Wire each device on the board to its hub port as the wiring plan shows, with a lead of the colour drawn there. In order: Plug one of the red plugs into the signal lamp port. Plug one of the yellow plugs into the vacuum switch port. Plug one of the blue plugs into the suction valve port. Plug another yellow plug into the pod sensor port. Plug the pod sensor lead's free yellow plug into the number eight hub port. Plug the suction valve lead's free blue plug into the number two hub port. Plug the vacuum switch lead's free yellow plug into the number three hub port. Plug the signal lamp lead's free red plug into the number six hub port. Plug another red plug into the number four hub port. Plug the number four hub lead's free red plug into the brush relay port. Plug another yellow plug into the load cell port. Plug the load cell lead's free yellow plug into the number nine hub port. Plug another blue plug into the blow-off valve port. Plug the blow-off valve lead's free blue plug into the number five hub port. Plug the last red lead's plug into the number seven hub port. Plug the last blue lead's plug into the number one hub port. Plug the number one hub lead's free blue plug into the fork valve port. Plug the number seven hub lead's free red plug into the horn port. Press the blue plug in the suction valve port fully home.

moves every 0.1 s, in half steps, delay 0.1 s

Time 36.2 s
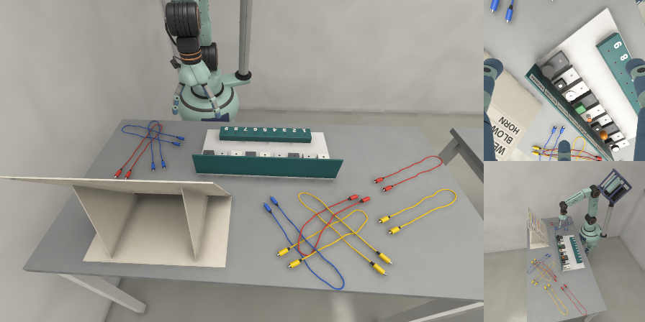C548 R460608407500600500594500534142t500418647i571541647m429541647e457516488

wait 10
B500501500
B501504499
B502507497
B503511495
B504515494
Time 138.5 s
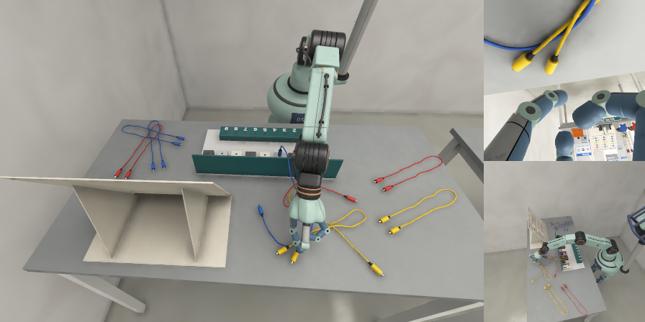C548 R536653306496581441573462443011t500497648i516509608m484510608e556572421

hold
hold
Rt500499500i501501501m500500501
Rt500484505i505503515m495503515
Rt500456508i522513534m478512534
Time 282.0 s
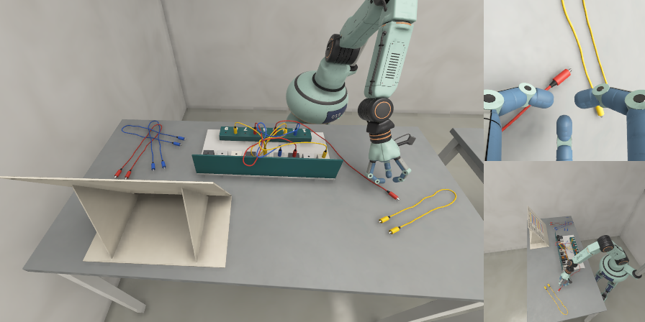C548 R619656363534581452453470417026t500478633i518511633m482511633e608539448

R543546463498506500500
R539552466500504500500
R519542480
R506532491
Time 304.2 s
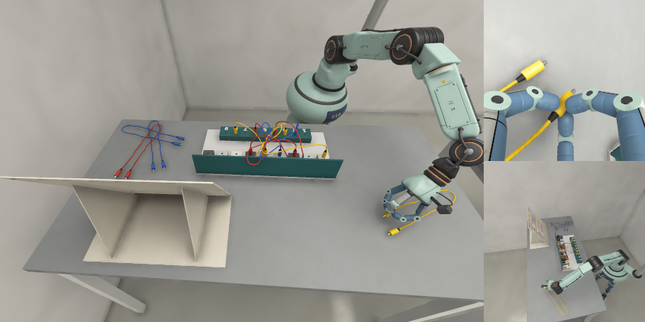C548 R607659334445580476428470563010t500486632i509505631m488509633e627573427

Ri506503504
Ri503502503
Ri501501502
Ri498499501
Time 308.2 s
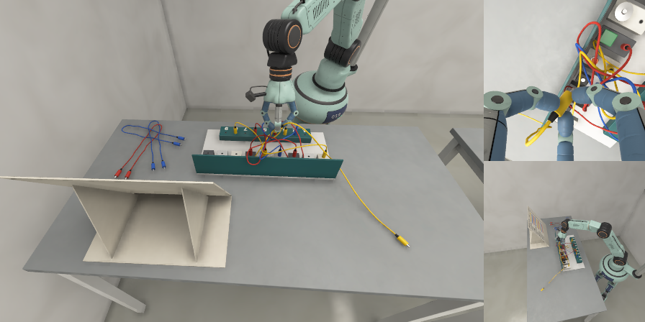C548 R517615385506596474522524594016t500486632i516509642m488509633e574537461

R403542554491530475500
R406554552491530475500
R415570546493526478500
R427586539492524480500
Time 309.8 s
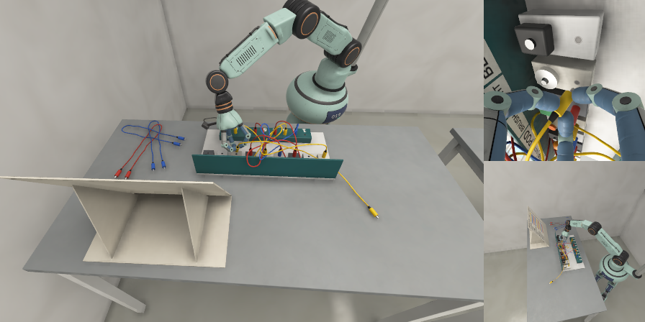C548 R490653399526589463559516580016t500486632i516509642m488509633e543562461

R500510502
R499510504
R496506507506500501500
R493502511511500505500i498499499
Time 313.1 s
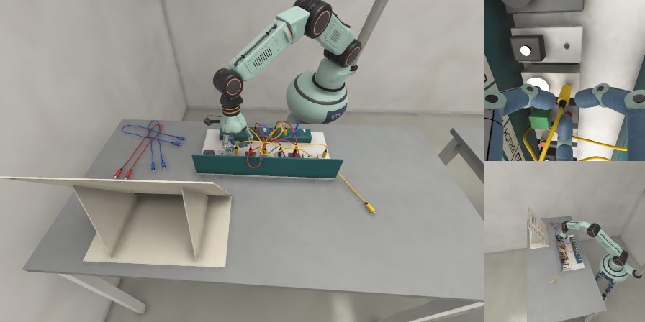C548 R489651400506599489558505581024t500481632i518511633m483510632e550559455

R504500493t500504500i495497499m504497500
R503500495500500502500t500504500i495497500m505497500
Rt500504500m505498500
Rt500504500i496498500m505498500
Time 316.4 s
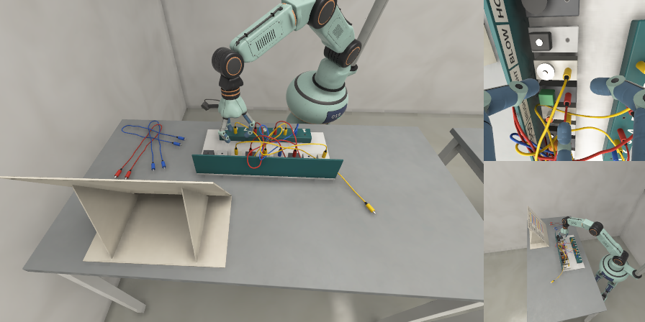C548 R488635401505599488558507581066t500460643i536520643m464521643e553553458

Rt500499501
R500502500
R502496500t500503497i495497493m506497493
R504478499500494502500t500509493i489494489m511494489
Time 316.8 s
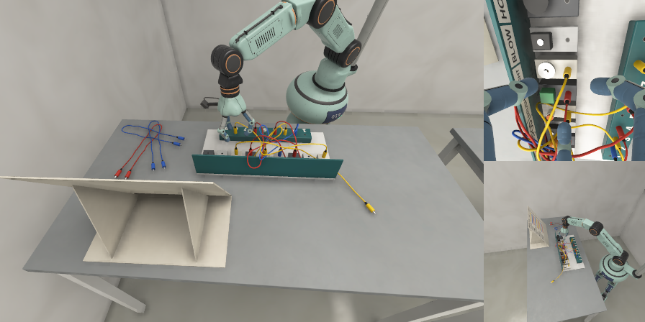C548 R488634401505599489558506581066t500459643i536520643m464521643e553553458

R512458494499484506500t500512490i490494491m510494491
R525448489495470511500t500510492i491495495m509495495
R539446484494458515500t500505496m508495499
R552450479492450519500t500502499i495497500m505497500
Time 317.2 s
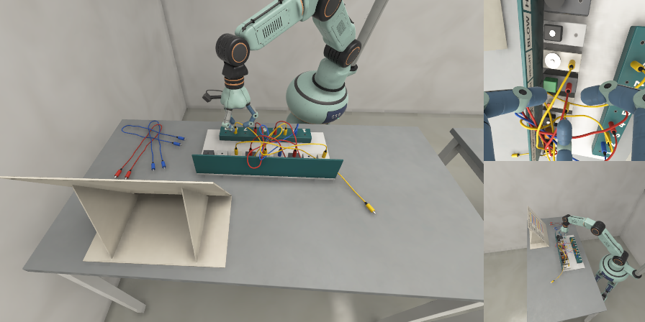C548 R492626400501599487543512589039t500472633i523513633m477514633e557548460

R561460475491446521500t500503500i496498500m504498500
R568470471491444521500t500505499
R573478470494444519500t500500499i496498499m503498498
R573484470494446519500t500502498i492495496m507495496
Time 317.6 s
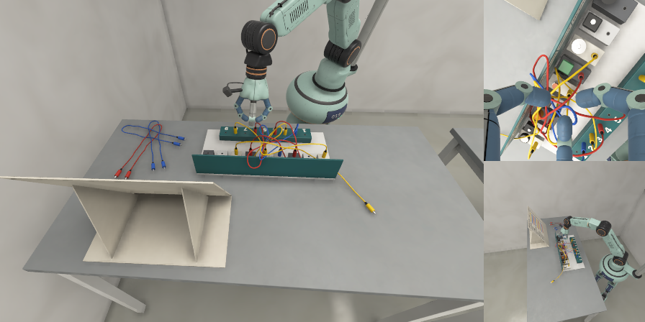C548 R508617393492597478496522598028t500476632i518511632m482511633e574535463

R573488468492446519500t500501500i498499499m502499499
R575492468492446519500t500506498i495497497m505497497
R577496469491446521500t500502501i504503502m496502502
R579500467491446521500
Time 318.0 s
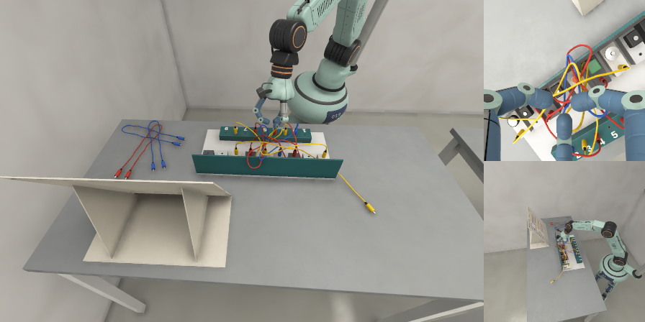C548 R522615387489595469460524588019t500479631i514508630m486508630e583530466

R578502467492446519500
R577506469492446517500i502501501
R578508467492448519500
R578512467492448519500
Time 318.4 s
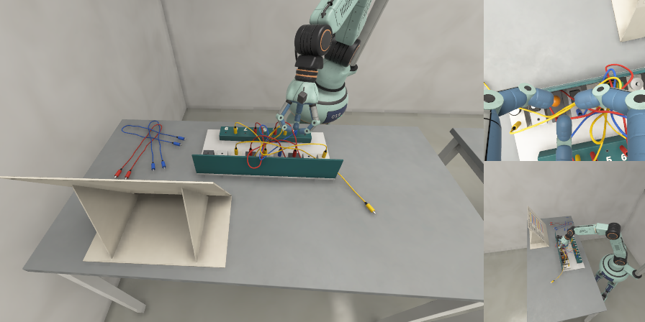C548 R539616380490591459425520563026t500478632i518511632m482510632e592526469

R578514467492448519500
R576516466492448519500
R575518468492448517500
R573520470492448517500
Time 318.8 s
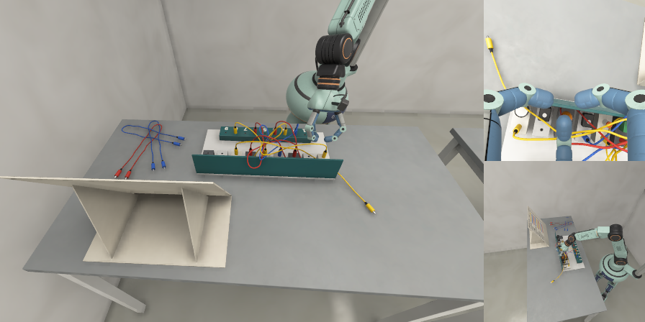C548 R555619372494587450405510529026t500478632i518511632m482510632e598525469

R573524468492448517500
R571528467492450519500
R571530467492450519500
R571532469492450517500
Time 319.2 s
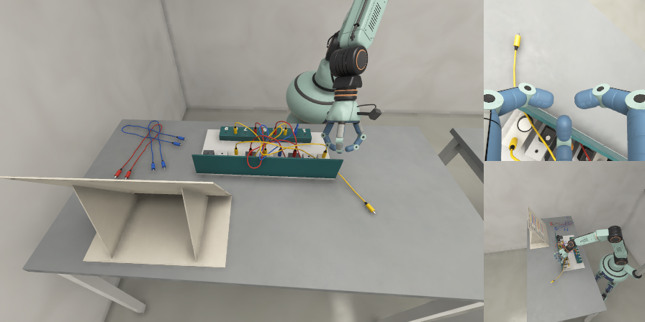C548 R571624365502583445400497491026t500478632i518511632m482510632e601526467

R568536471492450517500
R564542470492450517500
R562548471492452517500
R558554472492452517500
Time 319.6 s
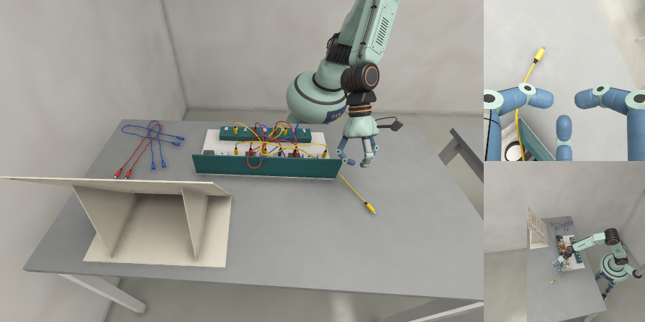C548 R586633358513581443412483456026t500478632i518511632m482510632e602530460

R551562473492454517500
R540570478495462513500
R530574484496472509500
R517564490497486505500
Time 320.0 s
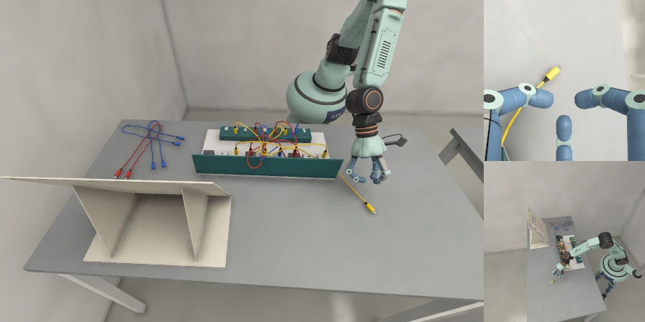C548 R597647353521581445431472433026t500478632i518511632m482510632e602537451

R507554496
R500530500
hold
hold
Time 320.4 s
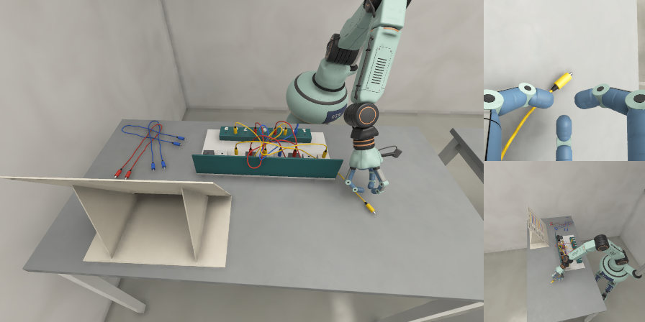C548 R598656352522580445434470431026t500478632i518511632m482510632e602543444

hold
R512522474
R521542452
R518548457
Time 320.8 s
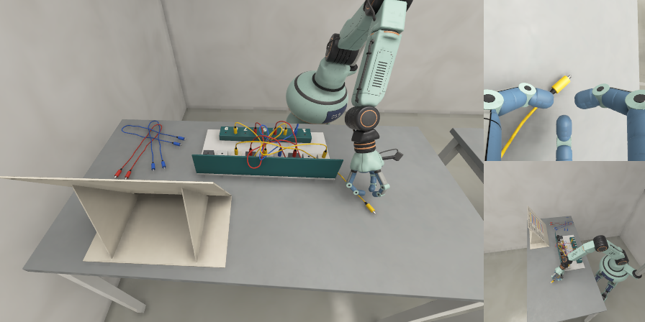C548 R600659349522580445434470431026t500478632i518511632m482510632e602545442

R510540474
R504530491
R503524497
R500518498
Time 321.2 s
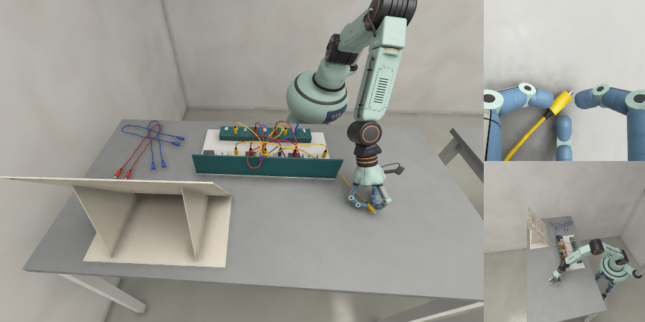C548 R602667344522580445434470431026t500478632i518511632m482510632e602553436

R500512498
hold
R498508500500500500500
Rt500499501
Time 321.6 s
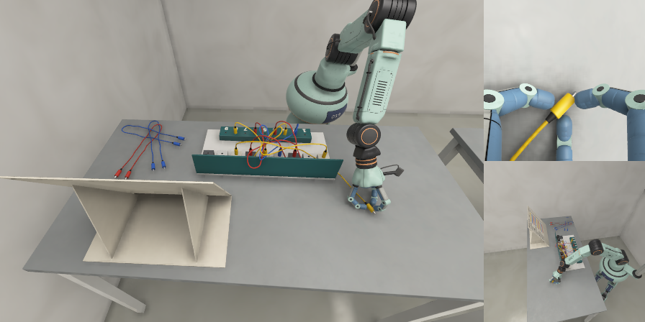C548 R602668344522580445434471431026t500479632i518511632m482510632e602554435

Rm499500500
Rt500505501i496497500m504498500
hold
Ri496498500m504497500
Rt500504500i496498500m504497500
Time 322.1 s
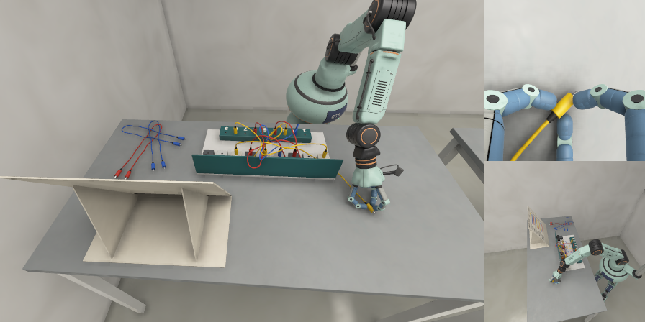C548 R602669344522580445434471431019t500483632i516509633m485510632e602554435

Ri496498500m504497500
Rt500498500i496498500m499500500
Rt500499500i499500499m500499499
R500506498t500502498i496498497m504497497
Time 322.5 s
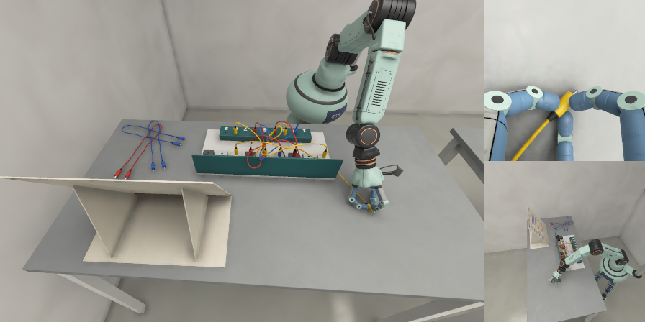C548 R602669344522580445434471431014t500485632i512507633m487508633e602554435

Rt500504499m505496497
R500504498
R500498498i497498499m505496497
R500490498t500504498m506495496
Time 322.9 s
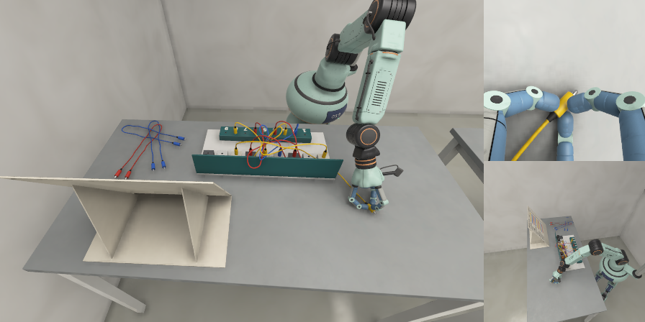C548 R602669344522580445434471431012t500486632i510506631m488509632e602554435

R500476500t500505497m506494495
R500464500
R500456500
R500456500
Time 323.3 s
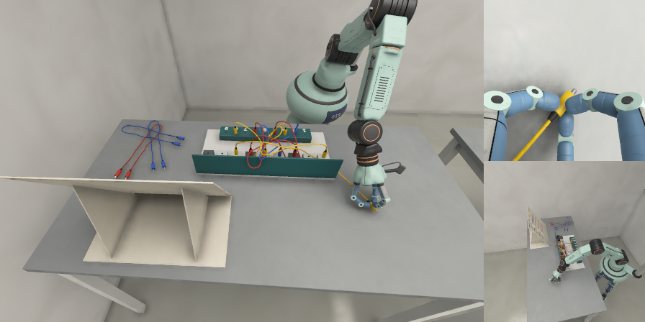C548 R602664344522580445434470431010t500486633i509505630m488509632e602552437

R500472500i500500501
hold
Rt500505496m505493495
hold
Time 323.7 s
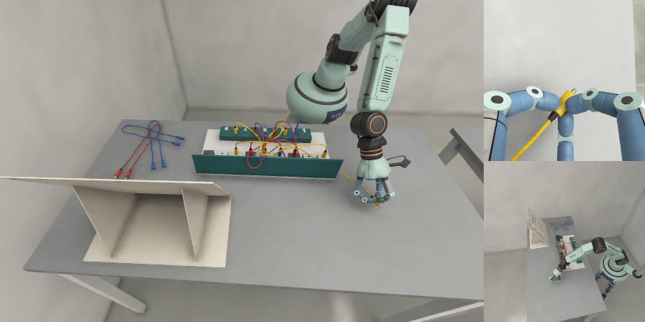C548 R602658344522580445434470431010t500486633i509505631m488509632e603548439

Ri506503504
Ri503502503
Ri500500502
Ri497499501
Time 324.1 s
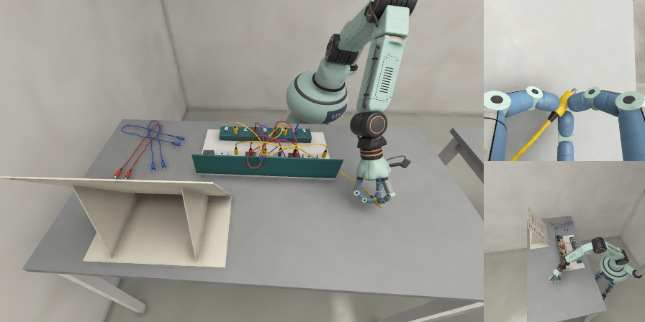C548 R602658344522580445434470431013t500486632i512507633m488509632e603548439

Rm505492495
hold
Ri497499500m505493495
hold
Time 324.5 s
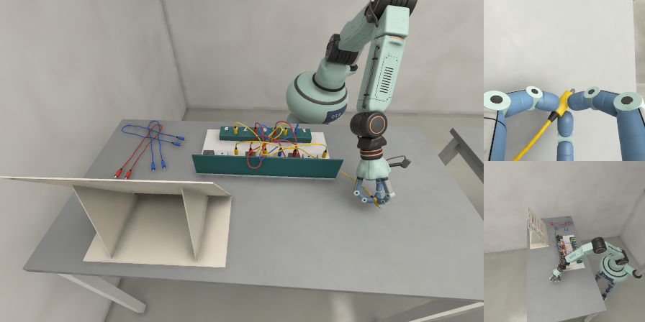C548 R602658344522580445434470431012t500485632i511506635m488508632e603548439

hold
hold
hold
hold
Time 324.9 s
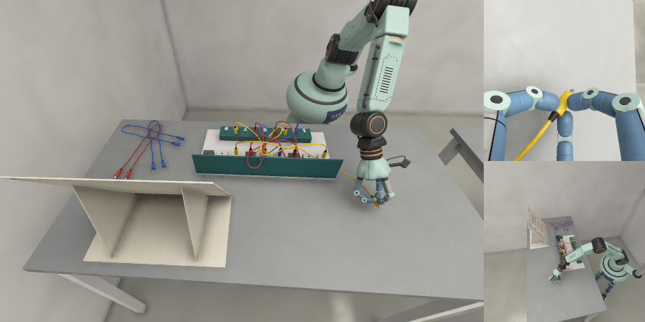C548 R602658344522580445434470431011t500485632i510506635m488508632e603548439

hold
hold
hold
hold
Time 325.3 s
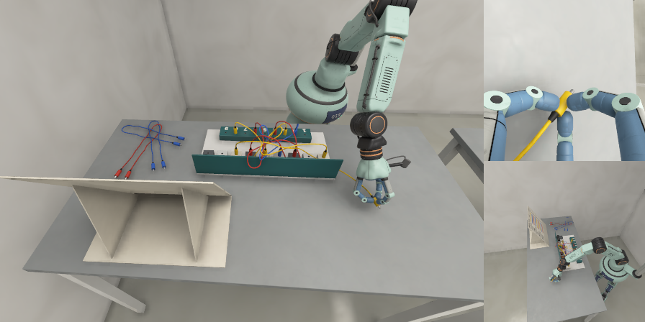C548 R602658344522580445434470431011t500485632i510506635m488508632e603548439

hold
hold
R499474506i503500503
R499444512i504500503
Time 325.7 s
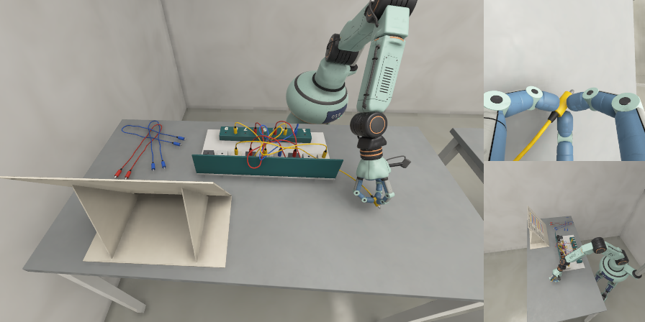C548 R602658344522580445434470431011t500485632i509506635m488508632e603548439

R492422525i505500503
R483412537501504496500i504501503
R470406551505514487500i503501503
R457410562509524479500i501502502
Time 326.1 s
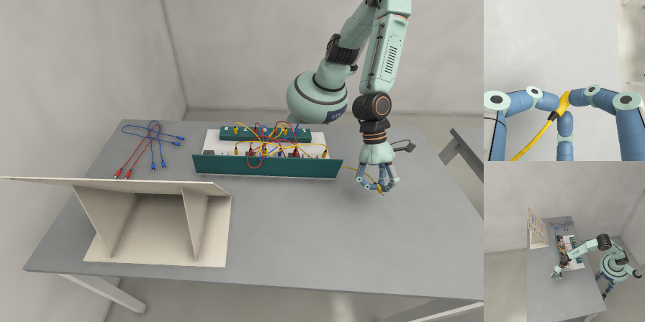C548 R600643349522580444433471432014t500485632i514506639m488508632e603539449

R443420567512530474500
R435434569515534471500
R427446569517538469500
R422454570517538469500
